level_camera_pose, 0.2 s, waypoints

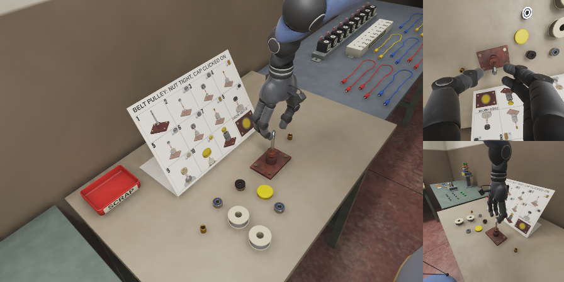R 147 589 689, -1 100 0, -86 -1 -51, 38, tips 0 -31 176, 15 30 178, -15 30 178. Base. Camera 743, -5 67 74, 100 7 0
R537647422499600500414499449038t500500500i500500500m500500500 B500500500

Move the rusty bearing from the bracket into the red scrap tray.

R537658422499600500414499449038
